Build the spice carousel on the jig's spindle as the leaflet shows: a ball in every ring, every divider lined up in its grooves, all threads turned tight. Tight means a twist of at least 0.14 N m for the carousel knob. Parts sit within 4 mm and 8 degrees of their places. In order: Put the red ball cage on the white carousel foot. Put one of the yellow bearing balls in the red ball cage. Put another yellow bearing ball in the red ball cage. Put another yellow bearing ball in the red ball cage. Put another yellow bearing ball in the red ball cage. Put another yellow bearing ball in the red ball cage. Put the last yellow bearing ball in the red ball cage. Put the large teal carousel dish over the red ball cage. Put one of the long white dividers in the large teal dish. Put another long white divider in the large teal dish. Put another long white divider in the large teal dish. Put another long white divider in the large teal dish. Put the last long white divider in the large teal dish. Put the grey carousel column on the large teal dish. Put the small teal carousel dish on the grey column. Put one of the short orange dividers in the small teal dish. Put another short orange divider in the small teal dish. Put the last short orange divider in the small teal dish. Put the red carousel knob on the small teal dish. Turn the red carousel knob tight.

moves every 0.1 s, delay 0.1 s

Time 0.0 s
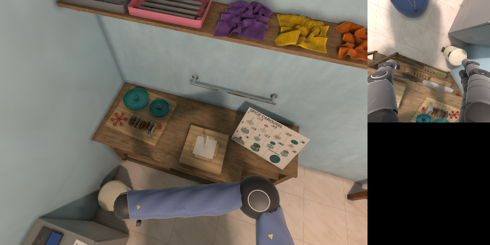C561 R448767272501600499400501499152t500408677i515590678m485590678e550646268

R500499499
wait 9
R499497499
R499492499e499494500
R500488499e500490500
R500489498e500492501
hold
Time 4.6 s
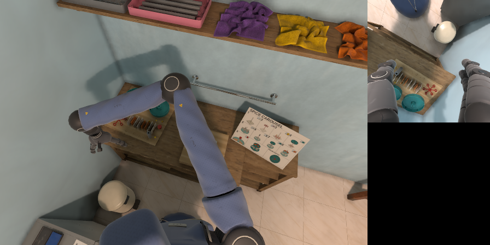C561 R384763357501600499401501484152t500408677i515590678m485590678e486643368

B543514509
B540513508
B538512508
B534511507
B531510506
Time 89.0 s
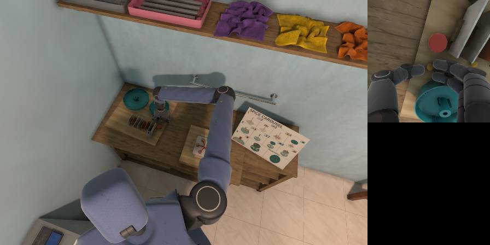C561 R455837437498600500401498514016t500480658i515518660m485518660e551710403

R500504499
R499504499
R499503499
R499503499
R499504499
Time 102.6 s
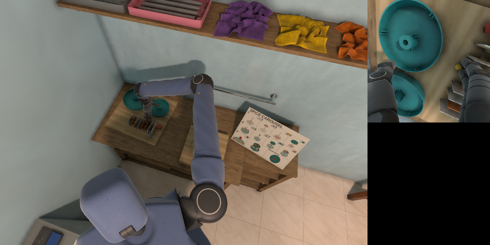C561 R432828455503598520486520403152t500408676i515590678m485590678e520692409

R501498508
R501498510
R501499511
R501499511e496500501
R502498510
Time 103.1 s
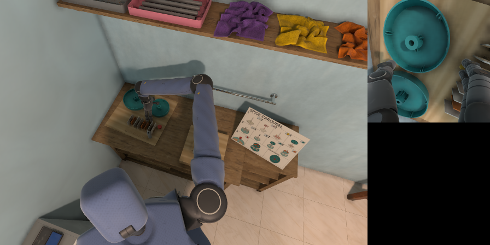C561 R433828460503598519486520403152t500408676i515590678m485590678e519692409

R501497510
R501498510
R501499510
R501499508
R500498504
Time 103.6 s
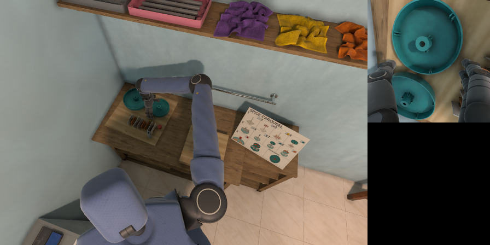C561 R433828466503598519486520403152t500408676i515590678m485590678e518692409

R500498501
hold
hold
R500489499t500509500i500491500m500491500
R499480498500502500500t500513500i500487500m500488500
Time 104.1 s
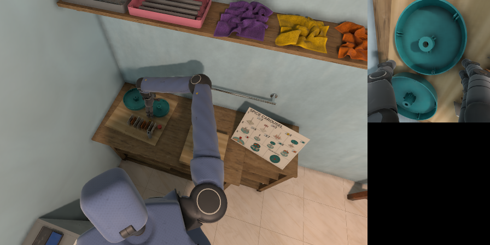C561 R434827467503598520486520403152t500410677i515588678m485588678e518692409

R498475497500509500500t500512500i500488500m500488500
R498477495498518500500t500509500i500489500m500489500
R496487494497527501500t500507500i500488500m500489500
R496499493497532501500t500506500i500488500m500489500
R498505491497533501500t500506500i500489500m500489500e484516500
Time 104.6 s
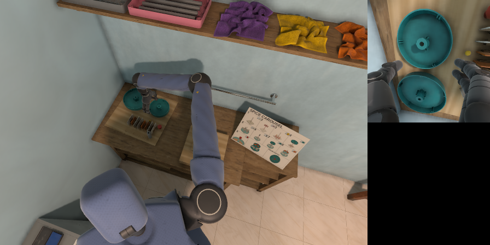C561 R433819465507599515451516415119t500427677i515567678m485568678e516692409

R499505489496533502500t500507500i500488500m500489500e486508500
R500503488496533503500t500507500i500488500m500489500e490503501
R502503487497533503500t500508500i500488500m500489500
R503502485497533504500t500509500i500488498m500488500e505503500
R503503483498532505500t500509500i500488493m500488496e511503501
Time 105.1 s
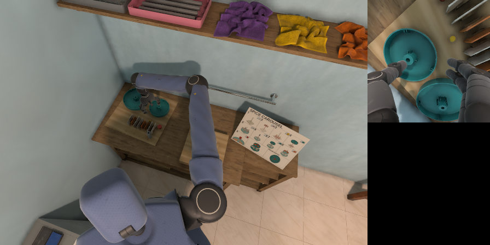C561 R433822458508600503409508460091t500438677i515550678m485552678e515694409

R501503483499532505500t500509500i500488487m500488490e516511500
R499504482498532505500t500509500i500488484m500487483e518518499
R498505483499531504500t500509499i500489489m500489486
R496507484500528504500t500511492i500489495m500490492
R495509486500523503500t500512487i500490499m500490498
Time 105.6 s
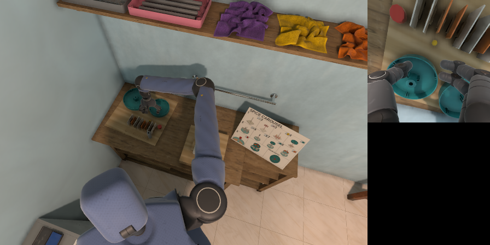C561 R433825450501600500401501516056t500453675i515531661m485532661e524701408

R496510490500517502500t500512483i500487499m500489499
R498511493500509501500t500512488i500494499m500488499
R499510497500504501500t500509494i500494499m500494499
R499505499t500507499i500496500m500495500
R500502499t500505500
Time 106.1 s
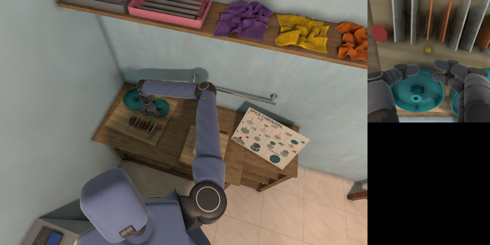C561 R431831447499600500406499533027t500470658i515519660m485519660e526707408

R500499498t500505500
Rt500507500
Rt500506500
Rt500506500
Rt500501500m500499500
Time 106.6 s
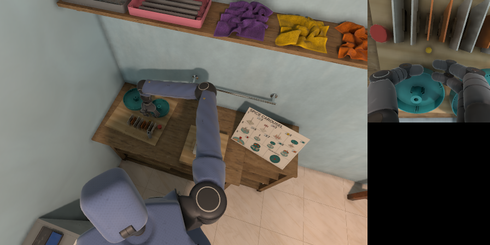C561 R432831447498600500406498533016t500478659i515517660m485517660e526707408

Rt500501499i500498499m500498499
R500497499t500497500i500506500m500505500
R501490502500497498500t500488501i500514500m500514500e493492501
R502483505499493496500t500483504i500522508m500522508e484476502
R500477509499485495500t500482513i500525518m500525518e473466504
R497475512499476494500t500474517i500521515m500521515e468469503
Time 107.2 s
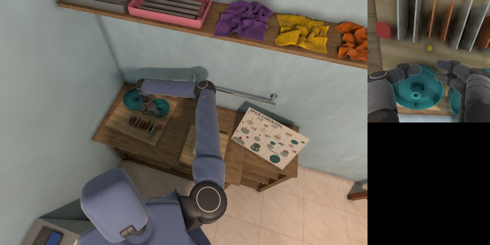C561 R432826449502600499403502526044t500466661i515533665m485533665e521697408

R495478513500470493500t500473513i500522508m500522508e466475500
R494484512501467493500t500471506i500528503m500528503
R495487510501465494500t500473501i500526501m500526501
R498489508502464495500t500472500i500526502m500526502
R503492505503464496500t500482500i500521500m500521500
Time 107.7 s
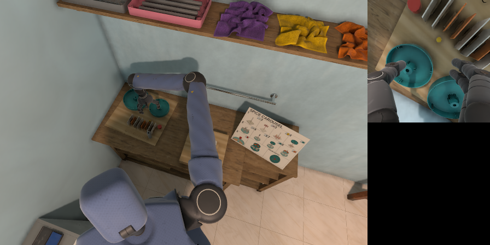C561 R431817456512599504407512467126t500424677i515572678m485572678e508685408

R507494502503464496500
R510496499503464497500t500496500i500506499m500506499
R511498498503467498500t500496499
R511502498502472498500t500498500
R508506498501478499500
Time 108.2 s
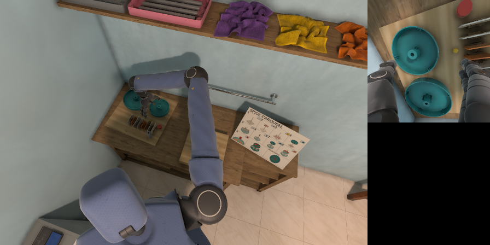C561 R435816457510598516447519418152t500408677i515590678m485590678e514677408

R504509498501488500500t500501500
R501509498501495500500
R500506498
hold
R500499499
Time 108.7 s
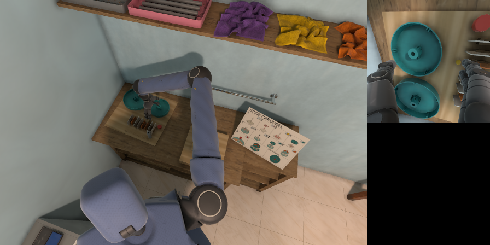C561 R437821457508598519461520410152t500408677i515590678m485590678e516678408

hold
hold
hold
hold
R499500499
R499502499
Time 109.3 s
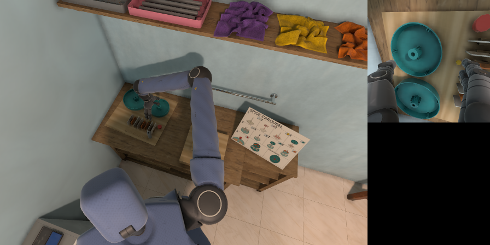C561 R437821457508598519461520410152t500408677i515590678m485590678e516679408

R499503500
R500503500499500501500
R500503499
R500504499
R499504499
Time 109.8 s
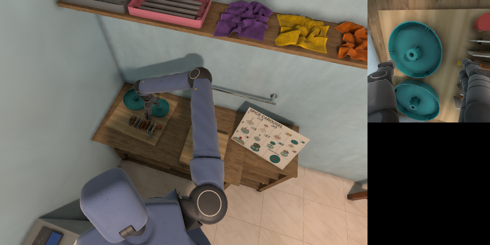C561 R437823457507598518461519410152t500408677i515590678m485590678e516681408

R499503499
R499503499
R500503499
R500503499
R500503498
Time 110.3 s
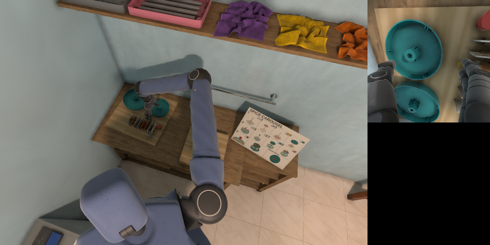C561 R437826458507598518461519410152t500408677i515590678m485590678e516683408

R499504498
R499504499e500512501
Re501512500
R500500499
hold
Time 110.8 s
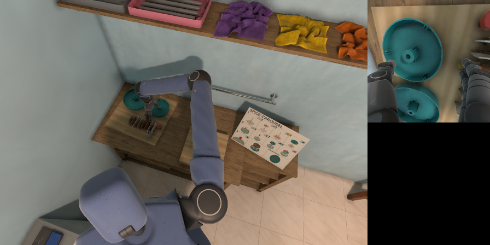C561 R437829457508598517461519410152t500408677i515590678m485590678e517686408

R499496500
hold
hold
R501498503
R503498506
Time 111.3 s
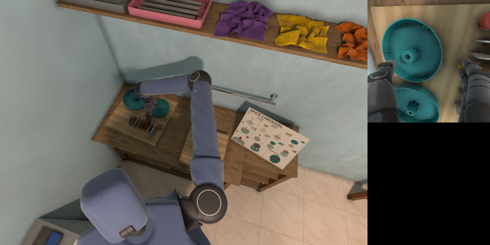C561 R437828458507598518461519410152t500408677i515590678m485590678e517686408

R504498508
R503499508
R503499508
R503498508
R503498507
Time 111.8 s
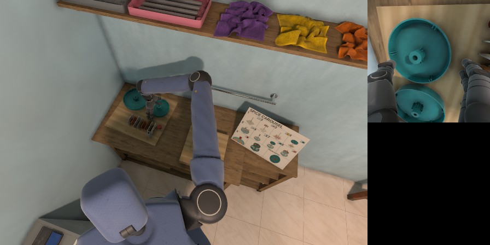C561 R439828463507598517461519410152t500408677i515590678m485590678e517686408

R503498506
hold
R500498501
hold
hold
R500488499t500504500i500496500m500496500
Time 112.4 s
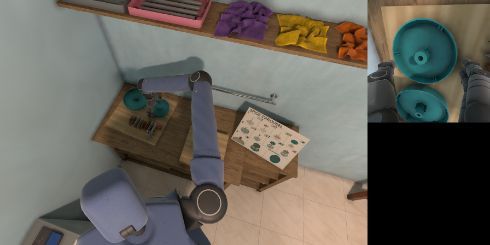C561 R440828465507598518461519410152t500408677i515590678m485590678e517686408

R500478498500502500500t500512500i500488500m500488500
R497477495499513500500t500512500i500488500m500488500
R495485490498524501500t500510500i500489500m500489500e490502500
R494497488498531502500t500507500i500489500m500489500
R494507488497534502500t500506500i500489500m500489500
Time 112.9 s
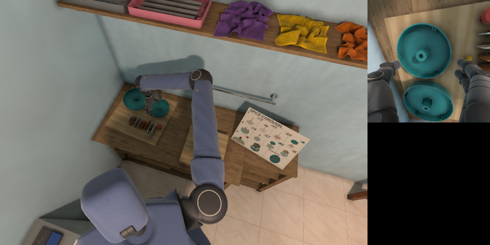C561 R439820463510598514440517422131t500422677i515576678m485576678e517685408

R495512487496536503500t500506500i500489500m500489500
R495508486497536504500t500506500i500489500m500489500
R496504484497535505500t500507500i500489500m500489500e507519500
R496502482497535506500t500508500i500489500m500489500
R495502480498534507500t500509500i500489500m500489500
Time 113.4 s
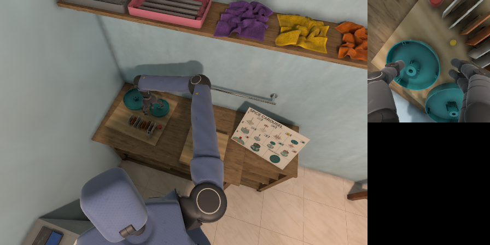C561 R437825455508600502403508476104t500432677i515559678m485558678e520696409

R493506478499531507500t500509499i500488498m500489498
R492511479500525505500t500509499i500488493m500488493
R492514482500519504500t500509499i500488487m500488487
R494514489500511502500t500509500i500488484m500487484
R498512495500504501500t500511495i500489489m500489489e499509499
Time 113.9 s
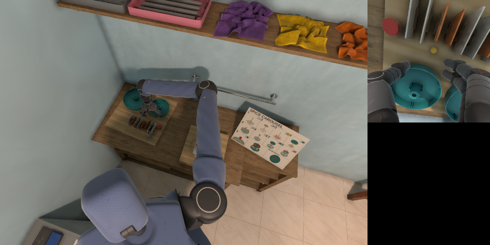C561 R433830445499600500403499523071t500446676i515539669m485539669e527706408

R498506498t500512490i500489494m500490494
R500502499t500512485i500490498m500491498
Rt500512487i500488499m500488499
Rt500510492i500495500m500495500
Rt500508497i500495500m500495500
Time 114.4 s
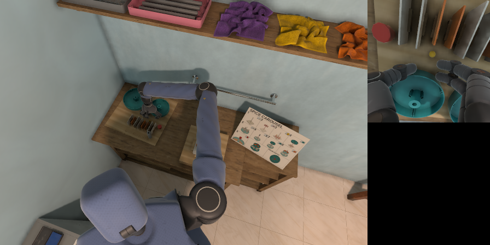C561 R433833445498600500403498524035t500465660i515522660m485523660e527707408

Rt500506499i500497500m500497500
Rt500505500
Rt500508500m500498500
Rt500506500
Rt500505500
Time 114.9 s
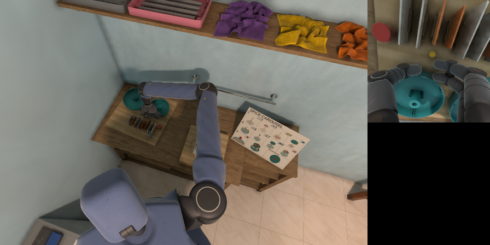C561 R433833445498600500403498524021t500476659i515519660m485519660e527707408

R499496500t500502501i500501501m500501501
R497489503500498499500t500486513i500516513m500516513
R495480506500495498500t500454521i500549521m500549521
R494472509500488496500t500438516i500565516m500565516e477473503
R495468511500480495500t500448505i500549505m500549505
